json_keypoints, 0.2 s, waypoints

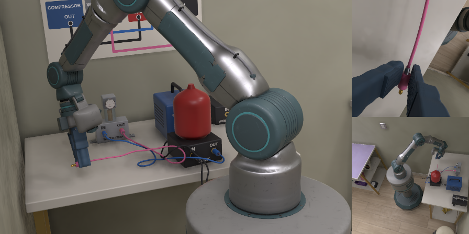R 292 468 58, -27 -17 -95, -81 -49 32, 12. Base. Camera -913 107 606, 94 8 -33, 6 -100 -5
{"arm": {"points": [325.4, 487.8, 171.6, 305.6, 475.5, 52.8, 279.4, 459.7, 63.2]}, "base": [0.0, 0.0, 0.000]}

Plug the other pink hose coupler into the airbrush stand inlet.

{"arm": {"points": [352.8, 459.2, 195.7, 325.9, 447.2, 78.9, 308.9, 439.0, 85.4]}, "base": [-0.1, -0.1, 0.000]}
